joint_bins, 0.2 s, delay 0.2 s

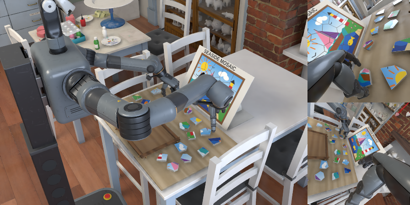R joints 29 99 -33 110 121 -51 -38, 522 -363 1016, 0 0 -100, 62 78 0, 96, tips 17 -13 122, 29 106 123, 6 107 125, -18 107 121. L joints 31 39 -43 82 60 -46 -17, 627 163 771, 1 -1 -100, -69 72 -2, 42, tips 17 -6 123, 27 -86 125, 6 -44 75, -13 -40 67. Torso joints 681. Base. Camera -150 -1223 1903, 35 73 -59, 88 -47 -6

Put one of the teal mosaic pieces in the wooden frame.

128 128 128 128 128 128 128 255 128 128 128 128 128 128 128 128 128 128 128 128 128 127 127 126 128 130 127 112 128 128 128 128 128 128 128 128 128 128 128 128 128 128 128 128
